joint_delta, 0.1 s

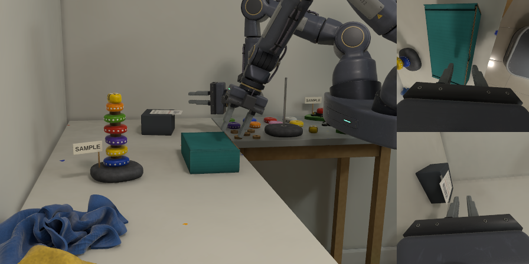R joints 21 63 -14 110 -4 -89 84, 556 -415 131, 92 -39 -3, 3 -1 100, 18. L joints -24 56 5 103 103 -31 5, 489 -12 100, 37 -2 -93, -93 -3 -37, 45. Torso joints 550. Base. Camera 773 1319 407, -13 -97 -22, -99 14 1

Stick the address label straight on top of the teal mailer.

R500500501500501501501500 L589469558482582516392460 B500500500
